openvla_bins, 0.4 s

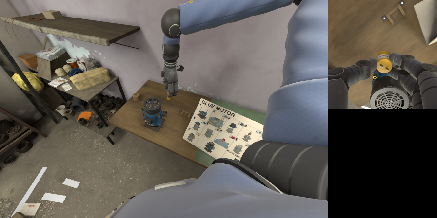R 34 -109 705, 0 64 77, 39 71 -59, 19, tips 0 -20 176, 15 22 177, -15 20 178. Base. Head -20 49. Camera 711, 0 -65 -76

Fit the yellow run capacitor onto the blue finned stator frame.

105 152 89 128 129 129 7 128 128 128 128 128 128 128 128 128 128 128 128 128 128
